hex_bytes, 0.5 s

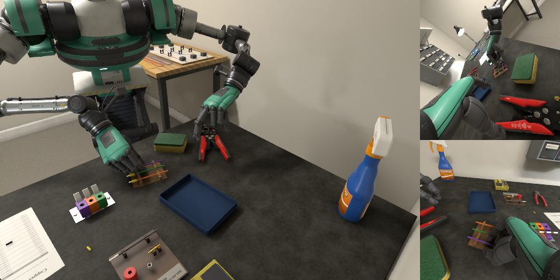R -191 439 549, 46 86 20, 41 -1 -91, 6, tips 15 32 124, 15 62 125, 6 44 74, -10 40 66, -21 39 60. L 9 376 624, -3 97 -25, 76 18 62, 96, tips 15 12 123, 24 -106 124, 7 -106 125, -10 -40 66, -21 -39 59. Base. Camera 457, 0 54 84, 100 0 0

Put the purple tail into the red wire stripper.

800800800800800800EDD8008008007F98108058008008008008008008008008007967CD8537AA85DE2F000800800800800800800800800800800800800800800800800800800
